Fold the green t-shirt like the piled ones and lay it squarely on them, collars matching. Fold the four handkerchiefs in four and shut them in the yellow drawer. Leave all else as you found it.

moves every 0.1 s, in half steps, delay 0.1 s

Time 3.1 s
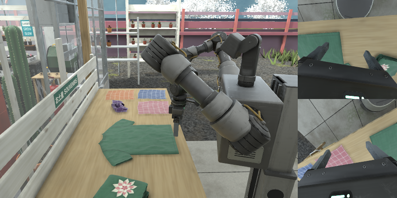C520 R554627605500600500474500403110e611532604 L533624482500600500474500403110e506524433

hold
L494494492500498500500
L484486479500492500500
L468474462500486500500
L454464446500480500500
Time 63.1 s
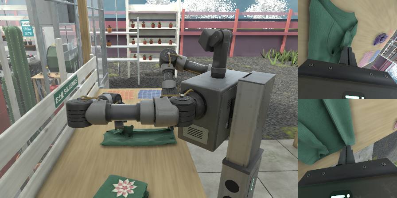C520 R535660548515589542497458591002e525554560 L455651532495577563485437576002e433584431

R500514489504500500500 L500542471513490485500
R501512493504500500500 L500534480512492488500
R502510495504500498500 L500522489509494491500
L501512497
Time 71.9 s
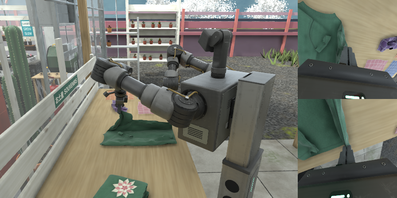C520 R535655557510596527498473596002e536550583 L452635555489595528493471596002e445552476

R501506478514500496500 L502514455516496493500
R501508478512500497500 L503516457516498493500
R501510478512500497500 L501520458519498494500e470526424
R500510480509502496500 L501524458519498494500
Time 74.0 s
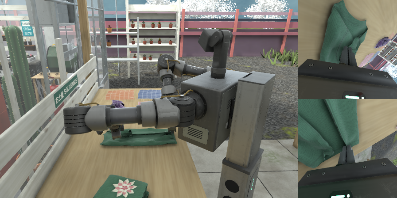C520 R535664545515588545497455589002e523561557 L452658527498577564481437575002e434583427

R498502501499502498516 L504514498502498499516
L501512497
R500502500502500499500
hold
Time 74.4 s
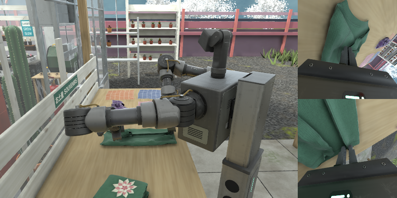C520 R535664546517588545497455589018e523561558 L452660527498576564480437575014e434585426

hold
hold
R500498500498500501503 L502498499500500500503
R501490497494500501500 L501490493
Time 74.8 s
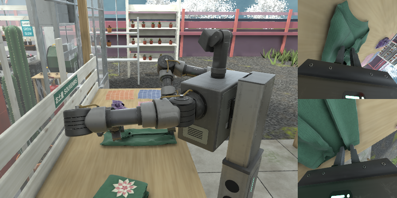C520 R535664546516588545497454589018e523561557 L453660527498576564480437575021e434585426

R501478497489500500504 L501482487498500501500
R501470497485500500500 L503474483492504501500e498462501
R499468498484500503500 L507470482484506503500e497452517
R498470505482500504500 L513470479477508504500e498444529
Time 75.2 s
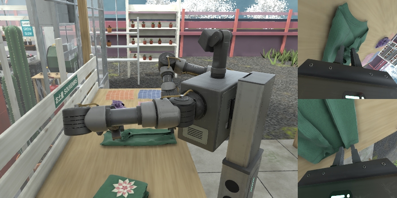C520 R535659545516591538497462592022e526555565 L453656524498579562481439577021e434578426

R498472510483498506500 L519472478473510503500e499444542
R497472512483498506500 L519470478469510505500
R497470517483498506500 L522466477469510505500
R496468520482498504500 L523464474469510505500
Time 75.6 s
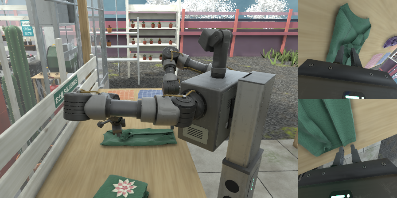C520 R534653547512596527498473596022e534549578 L456650519499589546489454588021e434566435

R497466523483500506500 L523466474469510505500
R496464526483500506500 L522466475471510504500
R493460529483498506500 L521466473470508502500
R492456536484498507500 L520464471470504500500
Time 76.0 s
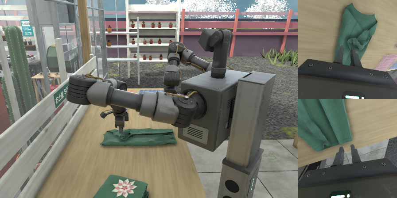C520 R533646552509599515497486599022e545544592 L461643514499596527496473596021e436555444

R491454543486500508500e579468563 L520464471471500500500
R492456550486500508500e583470557 L518466472476500500500
R492458550488500508500e577480551 L516470473478500499500
R492466541490500507500 L513478479480500500500
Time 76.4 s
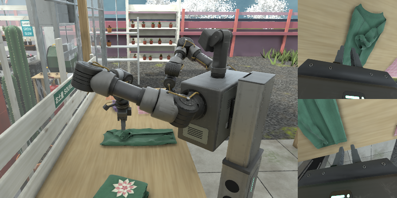C520 R531637561503600504497496600022e562538604 L465635508499600509497491600021e440546451

R494478531493500503500 L507486486487500499500
R497488517 L503492492493500499500
hold
hold
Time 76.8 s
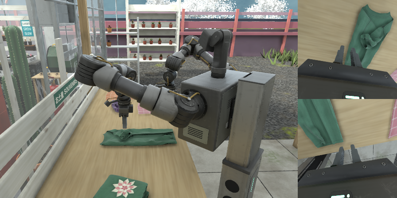C520 R530633567501600500497501600022e568538608 L466633506500600500496500600021e441543453

hold
hold
hold
hold
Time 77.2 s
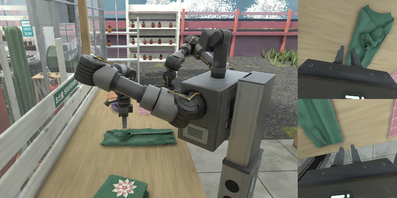C520 R530633566501600500497500600022e568538608 L466633505500600500497500600021e441543453

L501502502
hold
hold
hold
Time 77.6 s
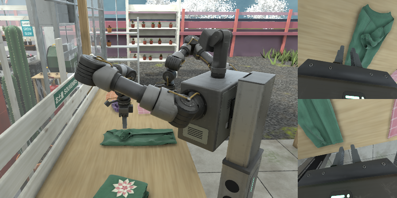C520 R530633566501600500497500600022e568538608 L466633506500600500497500600021e441543454

L500504511500494500503
L500510524500486500505
L497518543500476500500
L495524553500470500507
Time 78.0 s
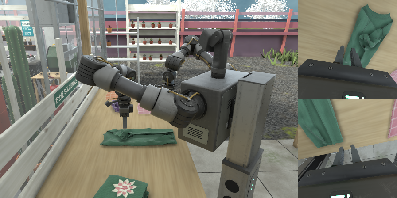C520 R530633566501600500497500600022e568538608 L466635510500600500487500599026e442545458

L496526554500466500500e511514554
L497524552500466500503
L498522549500466500500
L497522547501466502500
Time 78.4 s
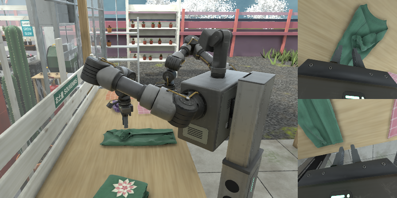C520 R530633566501600500497500600022e568538608 L465640521500600500464500593031e444548469

L497522543501466502500
L497522538500466500505
L499520531500468500500
L497520528500468500500
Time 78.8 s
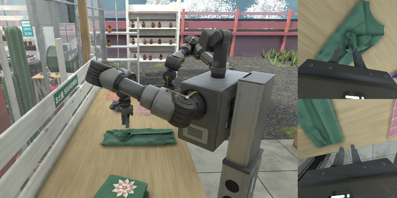C520 R530633566501600500497500600022e568538608 L464645529500600499443500582036e445553476

L499530531500478500500
L499542538500486500500
L500556535
L499564527
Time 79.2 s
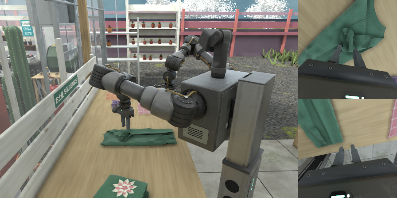C520 R530633566501600500497500600022e568538608 L464653536500600499433501574036e447560483

L499556512
L499544503e502522510
L502522499e498508501
L500506500
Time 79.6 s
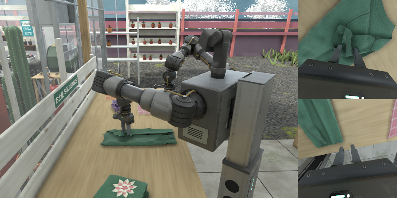C520 R530633566501600500497500600022e568538608 L464662538500600499433501575036e448566486

hold
hold
R500500500
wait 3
L501498497
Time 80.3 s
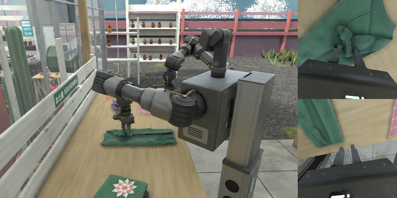C520 R530633566501600500497500600022e567538608 L464662538500600499433501575036e447566486

hold
hold
L500500500
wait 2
L501502502
L501506502503500501500
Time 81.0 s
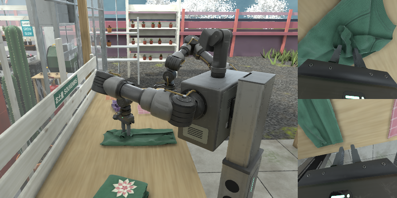C520 R530633566501600500497500600022e567538608 L464662538500600499433501575036e447566486

L501506502
L500504500
L500504500
L500504500
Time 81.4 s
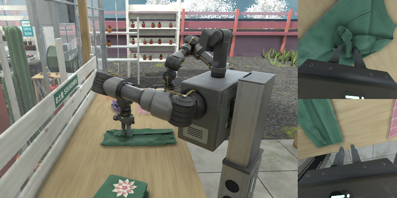C520 R530633566501600500497500600022e567538608 L464663538500600500433499575036e447567486

L500504500
L500504500
L500504500
L500504500
